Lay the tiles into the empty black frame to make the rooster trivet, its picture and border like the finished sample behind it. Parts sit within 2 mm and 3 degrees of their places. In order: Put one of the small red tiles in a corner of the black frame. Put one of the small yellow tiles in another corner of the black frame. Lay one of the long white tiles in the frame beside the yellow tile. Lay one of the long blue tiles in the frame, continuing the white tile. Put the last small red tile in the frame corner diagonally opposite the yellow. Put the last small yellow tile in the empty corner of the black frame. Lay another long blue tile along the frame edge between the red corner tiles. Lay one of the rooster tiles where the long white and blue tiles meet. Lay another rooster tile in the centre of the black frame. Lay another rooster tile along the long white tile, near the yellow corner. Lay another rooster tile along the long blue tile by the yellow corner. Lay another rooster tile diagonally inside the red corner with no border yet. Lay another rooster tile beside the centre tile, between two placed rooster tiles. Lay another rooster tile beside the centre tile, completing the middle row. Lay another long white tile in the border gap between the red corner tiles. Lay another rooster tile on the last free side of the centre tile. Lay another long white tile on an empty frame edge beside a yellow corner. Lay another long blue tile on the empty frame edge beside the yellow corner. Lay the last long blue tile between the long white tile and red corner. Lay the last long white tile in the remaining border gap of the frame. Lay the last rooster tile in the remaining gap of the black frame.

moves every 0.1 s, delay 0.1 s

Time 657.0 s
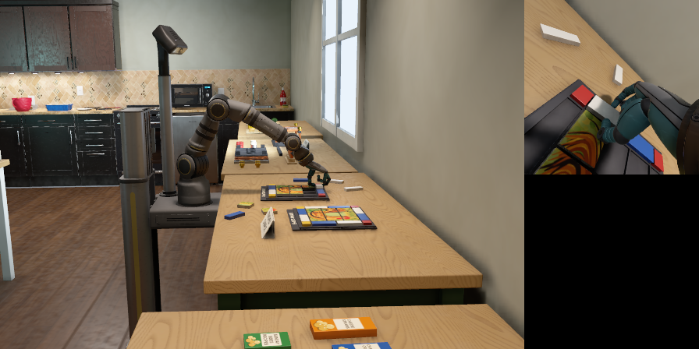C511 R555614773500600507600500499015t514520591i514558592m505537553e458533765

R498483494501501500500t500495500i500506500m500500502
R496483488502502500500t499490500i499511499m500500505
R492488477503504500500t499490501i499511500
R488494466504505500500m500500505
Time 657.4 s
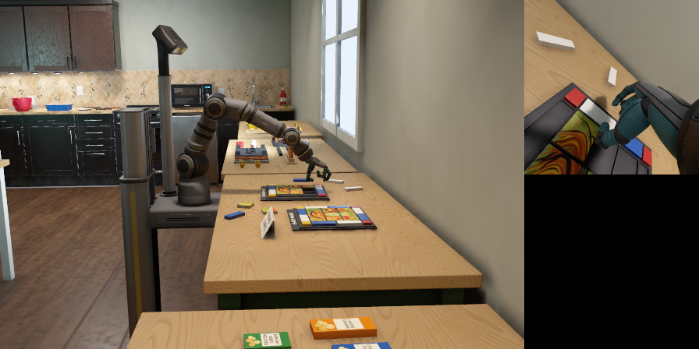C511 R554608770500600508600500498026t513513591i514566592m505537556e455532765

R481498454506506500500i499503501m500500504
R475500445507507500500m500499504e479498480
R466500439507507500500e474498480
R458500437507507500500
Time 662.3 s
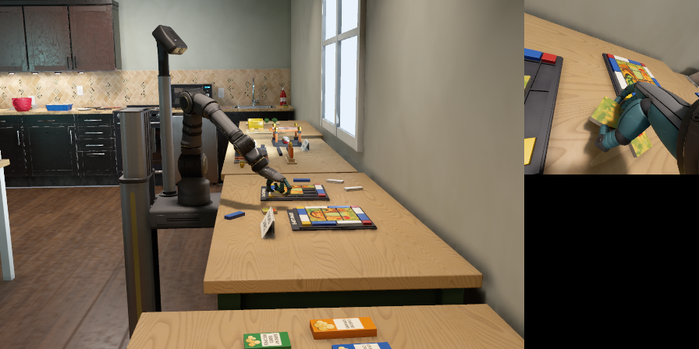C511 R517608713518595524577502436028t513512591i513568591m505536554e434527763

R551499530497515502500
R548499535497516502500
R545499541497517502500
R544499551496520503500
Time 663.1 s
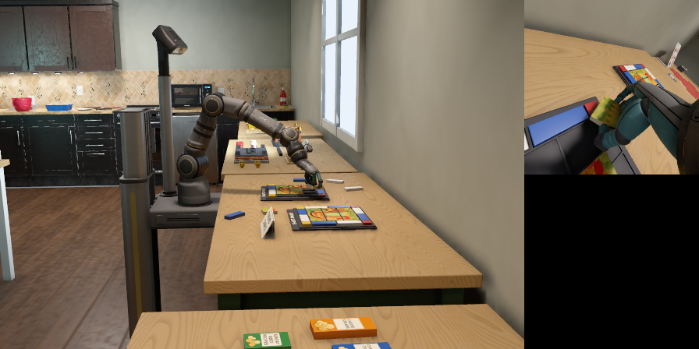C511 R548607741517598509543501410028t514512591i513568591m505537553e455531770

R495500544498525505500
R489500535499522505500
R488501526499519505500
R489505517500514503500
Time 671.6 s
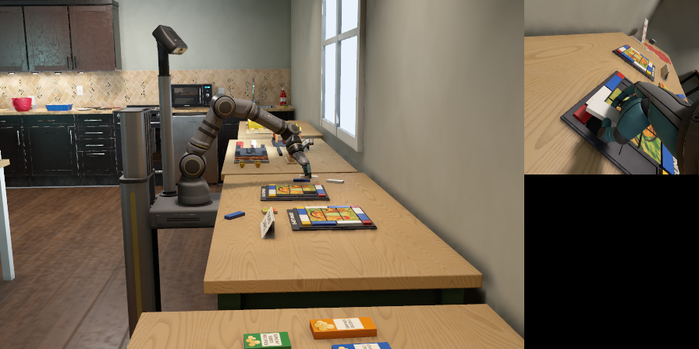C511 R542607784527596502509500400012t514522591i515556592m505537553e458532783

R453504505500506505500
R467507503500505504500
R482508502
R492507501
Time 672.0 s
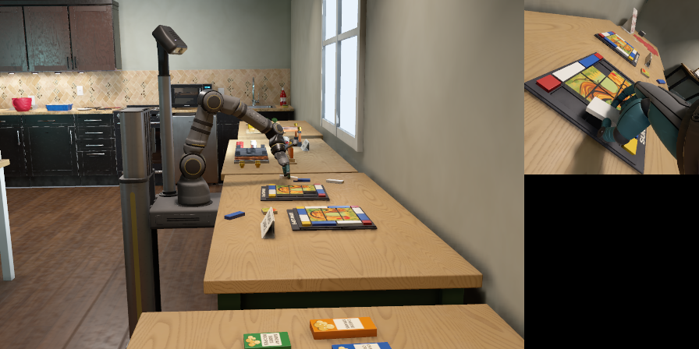C511 R524608786522598500501500400012t514522591i515556592m505538553e448528783

R498505500
hold
R500502499
hold
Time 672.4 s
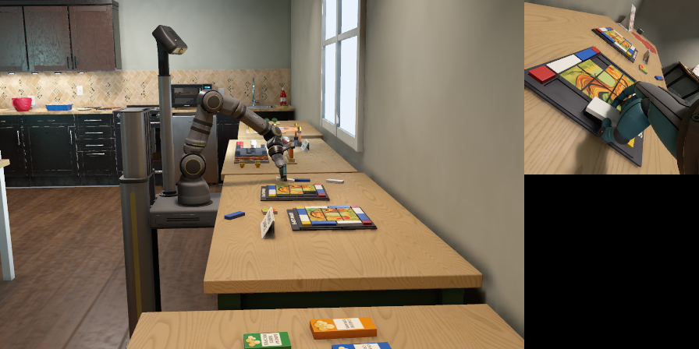C511 R522610786521598500499500400012t514522591i515556592m505538553e448528783

hold
hold
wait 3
R501503499
R501506498500501500500
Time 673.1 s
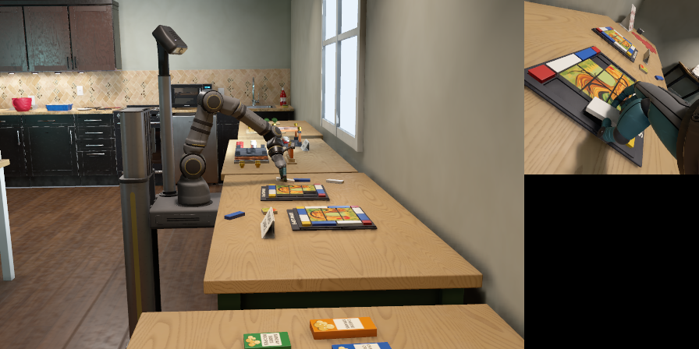C511 R522611786521598500499500400012t514522591i515556592m505538553e448528783

R501507498
R500507499
R500506500
R500505500
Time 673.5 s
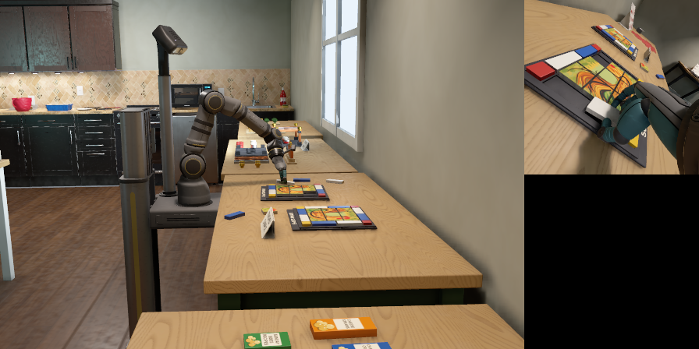C511 R522613786521598499499500400012t514522591i515556592m505538553e449528783

hold
hold
hold
R500500499t500502499i501496499
Rt500501500i500499500
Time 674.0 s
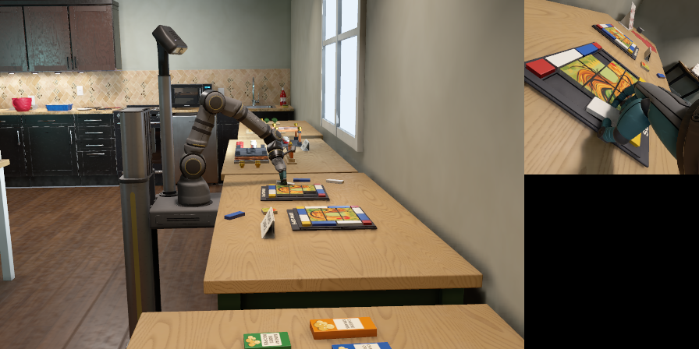C511 R522614786521598499499500400012t514522591i515556592m505538553e450528783

R500499499t500499500i500501500
R501496499t500498500
R501491499t500498500i500502500
R501486499t500497500i500502500
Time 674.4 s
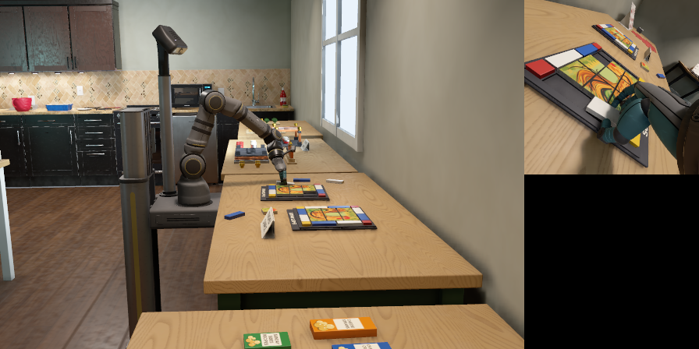C511 R522614786521598499499500400015t514520591i515557592m505538553e449528783

R502483495500498500500i499504500m500500501
R505483490500497500500m500499504
R509488481500494500500i499502499m500500505
R514494472500491500500m500500505
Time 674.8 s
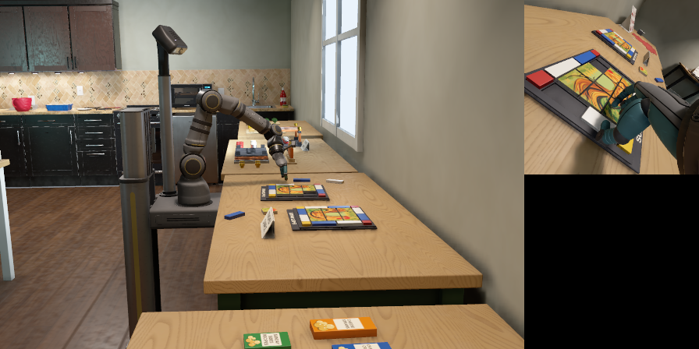C511 R523608784521598500501500400019t514518591i514561592m505537555e447527782

R517498459500488499500m500500505
R518499448500487499500
R516499436500486499500m500500503
R512500428500486500500
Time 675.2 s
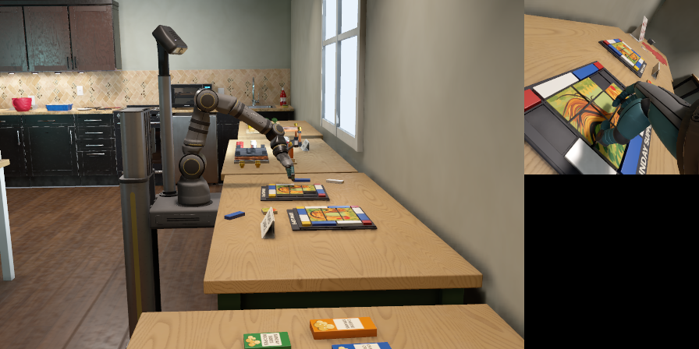C511 R529607769521598503515500401019t514517591i514561591m505537561e444527780

R505500418500486499500m500500501
R497500411500486499500
R485500404500486499500
R475499403500486499500
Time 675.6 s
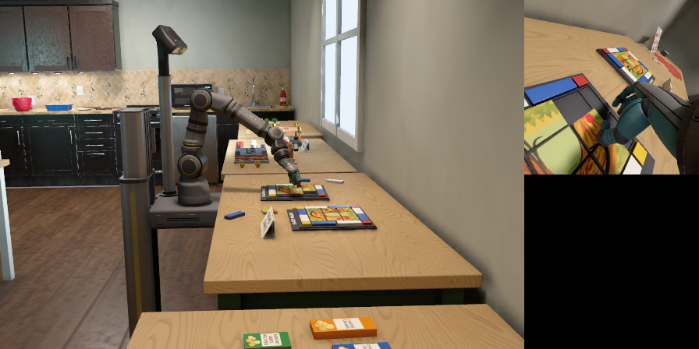C511 R530607741520598507532501405019t514517591i514561591m505537562e442526776

R466499412500487499500
R462499424499488499500
R459499435499489499500
R455499441499489499500e492501484
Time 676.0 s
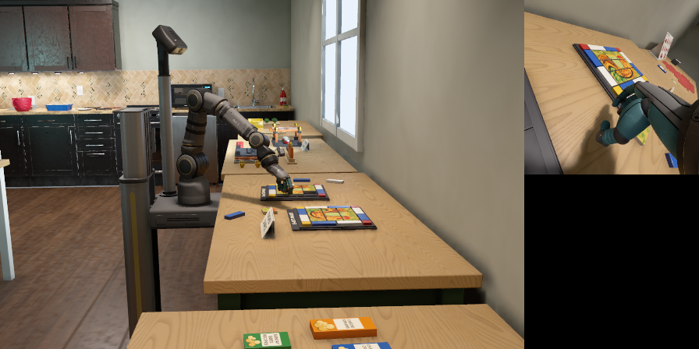C511 R520607714520597511544501410019t514517591i514561591m505537562e439526771

R451499445500488500500e491502482
R445499450500487500500e490502481
R442499455500486499500
R444499465499485499500
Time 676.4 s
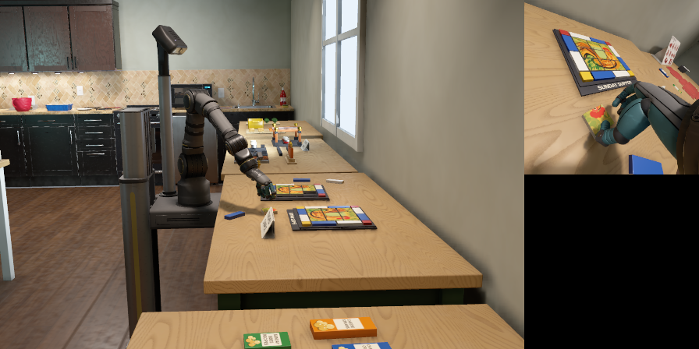C511 R500607692518597514558501418019t514517591i514561591m505537562e437527765

R447500472500485499500
R454503480500486499500
R462509486500488500500
R473513492500491500500
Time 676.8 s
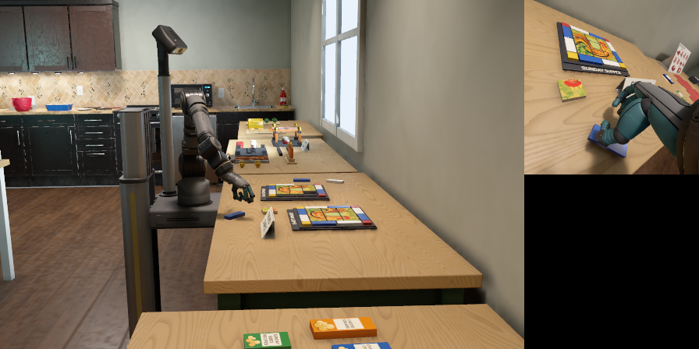C511 R482608683517597517571500429019t514517591i514561591m505537562e434528759

R482515495500493500500
R490513497500496500500
R496511499
R499507500
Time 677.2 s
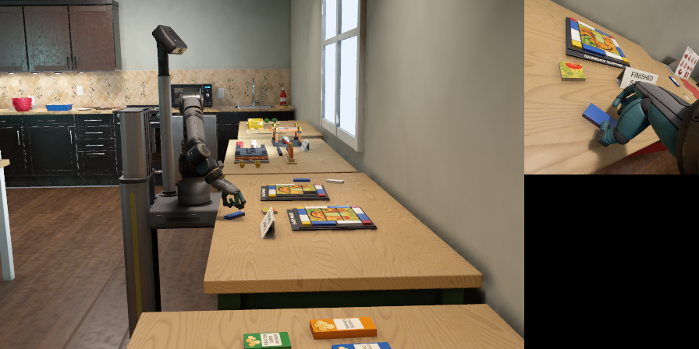C511 R475613681516597518576500435019t514517591i514561591m505537562e433529754

R501504500
R501502500
hold
hold
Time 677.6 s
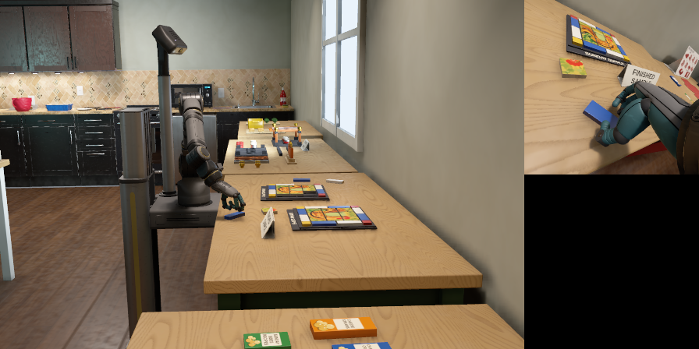C511 R475614681516597518576500435019t514517591i514561591m505537562e433529753

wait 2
R500505500
R500510500
R500512501
R501510501
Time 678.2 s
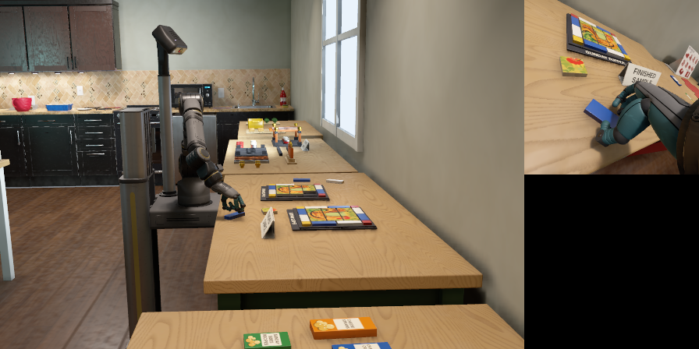C511 R475616681516597518576500435019t514517591i514561591m505537562e433530752

R501506500
hold
hold
hold
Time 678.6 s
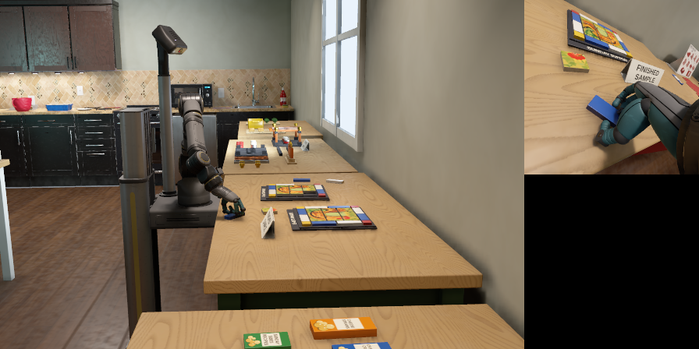C511 R475618681516597518576500435019t514517591i514561591m505537562e433530751

hold
hold
R501500501
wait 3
Rt500503499i500497500
Rt501509499i501492500
Rt501508500i501495500
Rt500502499i500498499m500500499
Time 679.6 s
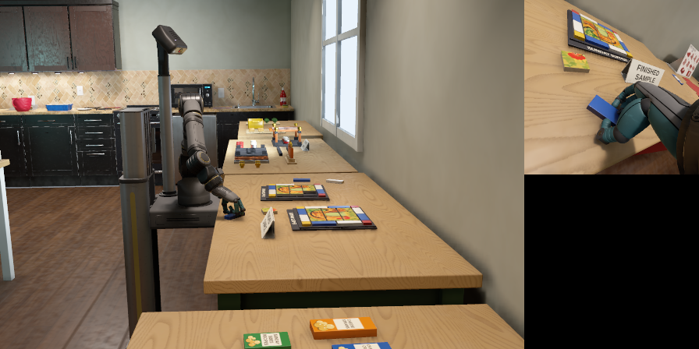C511 R475619681516597518576500435013t514522590i514557592m505537562e433530751

R501499500t500502499i501498498m500500497
R501497500
R502493500500501500500t500504499i500496499m500500497
R506486502500503501500i500496499m500500497
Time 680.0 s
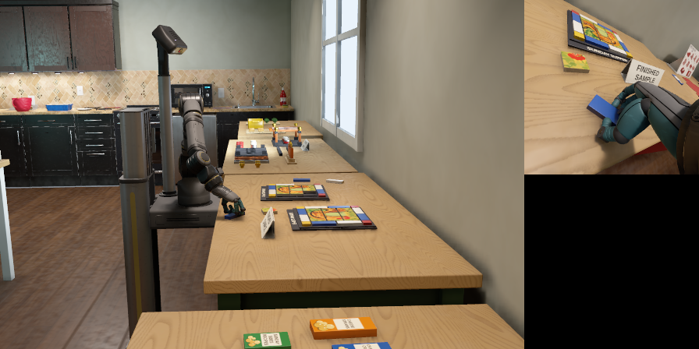C511 R475618681516597519576500435012t514522590i515557591m505537560e433530751

R513481504499505501500
R524478509498510501500t501504499i501496499m500500497
R535478514498514502500
R545482521498517503500m500500498
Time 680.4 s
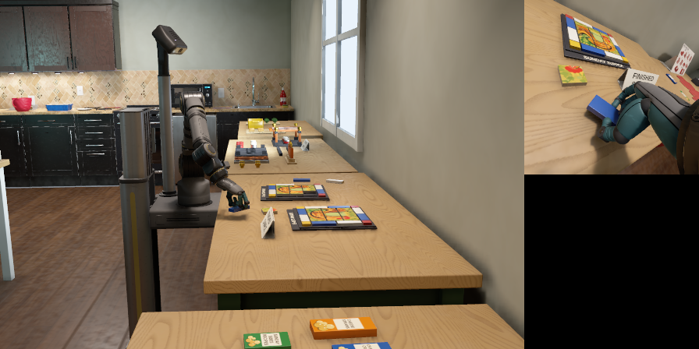C511 R481612683516597516571500429012t514522590i514557591m505537556e434528756

R551487527498519504500m500500498
R551492531498519503500
R548495535498517502500
R544497537498516502500i500495499m500501498
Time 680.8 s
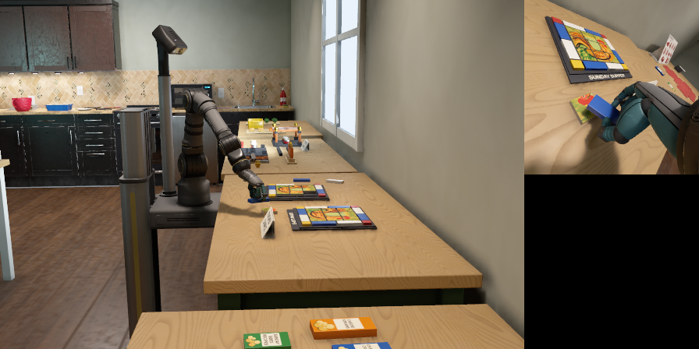C511 R497608692514598511553501416012t515522590i515557591m505537554e436526765

R541499542498516502500
R539499548498517502500
R536499554498518503500
R532499561498521503500
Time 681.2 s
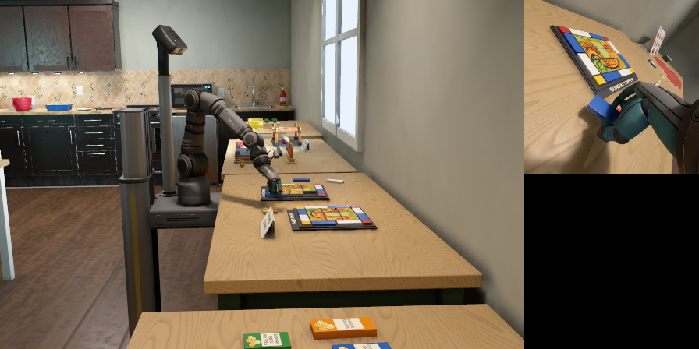C511 R512607708513599506537501407012t515522591i514557592m505538552e438526770

R527499566498522504500
R519499563498522503500
R512499555499519503500
R506503541500515503500
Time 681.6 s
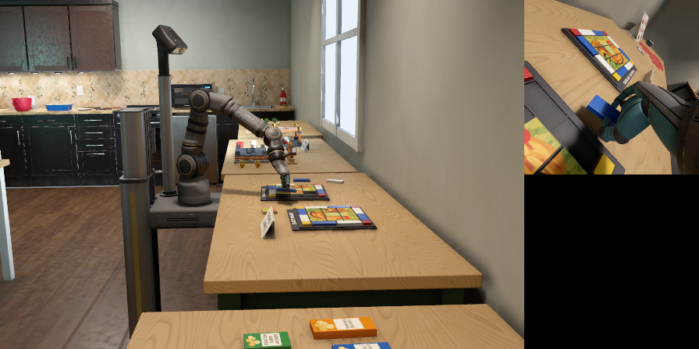C511 R520607730509600501512500401012t515522591i514557592m505538552e442526773

R504507528500511502500
R502509515
R501508506
R500505501
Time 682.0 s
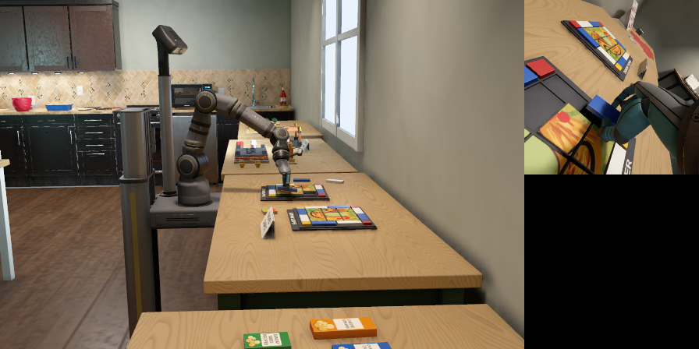C511 R522609740507600499500499400012t515522591i514557592m505538552e446527773

R500503499
hold
hold
hold
hold
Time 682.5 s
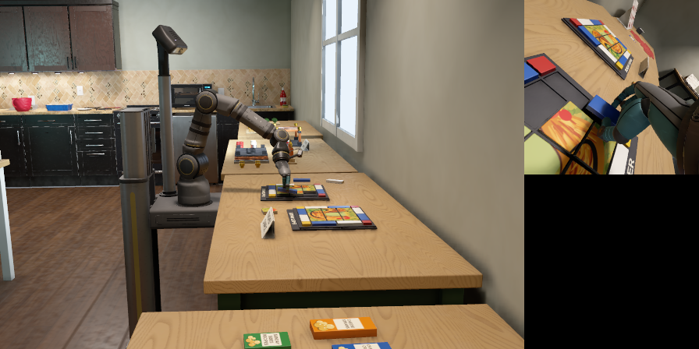C511 R522611740507600500500500400012t515522591i514557592m505538552e447527773

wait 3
Rt500505498
hold
hold
R500503500
R500506500500500501500
R500507500
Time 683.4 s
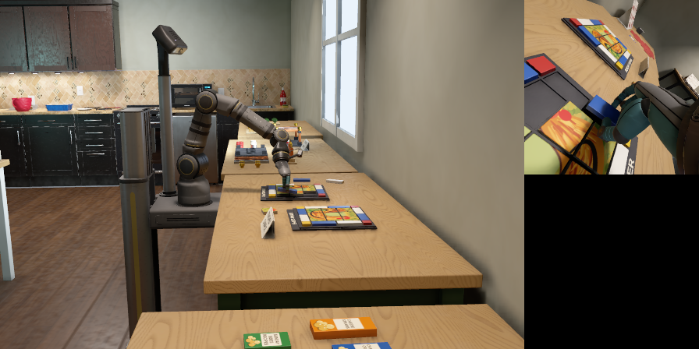C511 R522611740507600500500500400012t515522590i514557592m505538552e447527773

R500507499
R500506499
R500505499
hold
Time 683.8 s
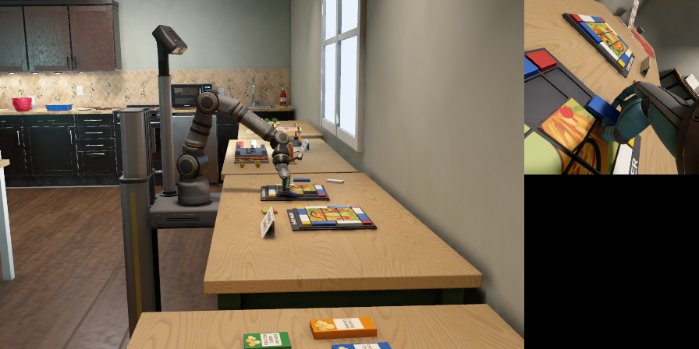C511 R521613740506600500500500400012t514522590i514557592m505538552e448528773

hold
hold
R501500500t500504499i501497499
R501501500t500501500i500499500
R500499500t500499500i500501500
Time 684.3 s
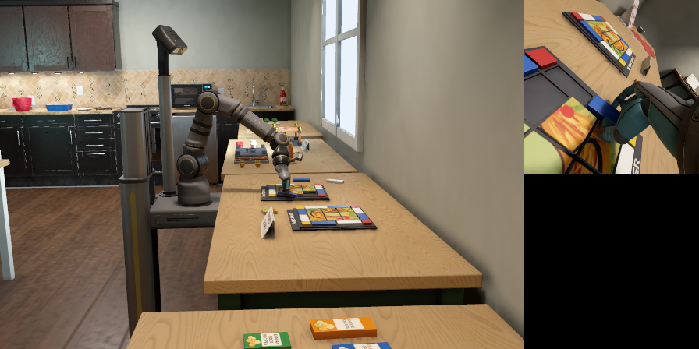C511 R521614740506600500500500400012t514522590i514557592m505538552e448528772

R500496500t500498500i500501500
R500491500t500498500i500502500
R501486501t500497500i500502499
R502483506i500503500m500499502
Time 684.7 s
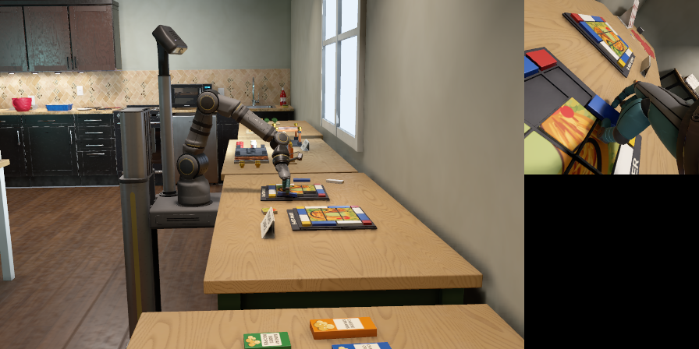C511 R521613740506600500500500400015t514521591i514558592m505538552e448528773

R504483515500500499500m500500505
R507488529500500498500i500501500m500500505
R509494542500501497500m500500505
R512499554500501497500m500500505
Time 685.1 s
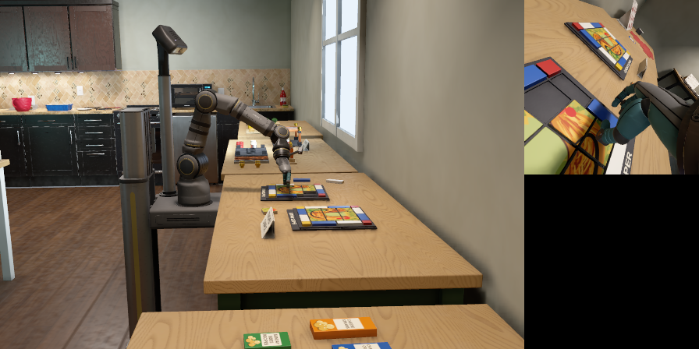C511 R523607744508600500500500400018t514518591i514561592m505538556e446527774

R514500562501502497500m500499504
R515500567501502496500m500499503e519507505
R516500568500502496500
R515500568500501496500m500500501
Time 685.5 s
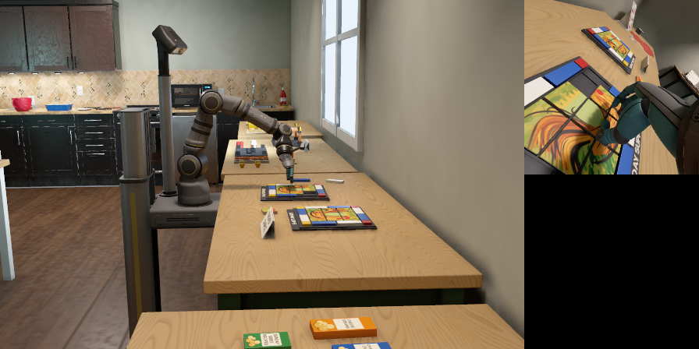C511 R527607765512599500498500400018t514518591i514561592m505537561e450528777

R515500568500501496500
R515500568501501496500
R515500568500502496500
R516501568500502496500
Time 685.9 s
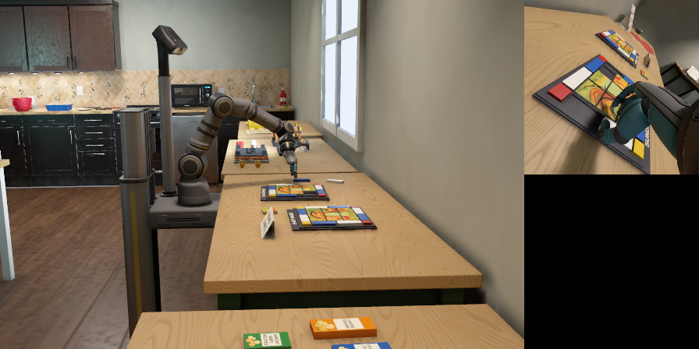C511 R533607789517599499496500400018t514518591i514561592m505537562e460533781

R515502567500502496500
R514505562501501496500
R512510554500501496500
R509513542
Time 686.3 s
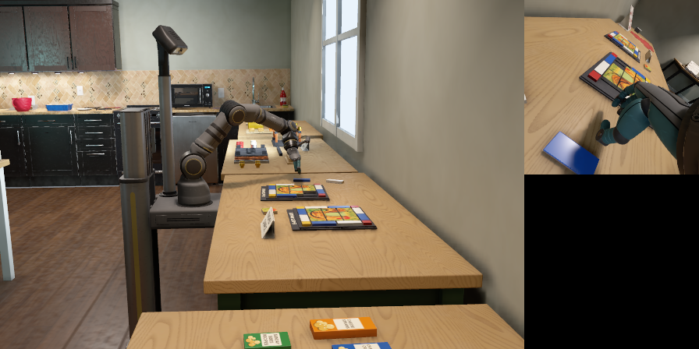C511 R539608813521598498494500400018t514518591i514561592m505537562e471541791

R506515529500500498500
R504512515
R502509506501500499500e506507502
R501506501
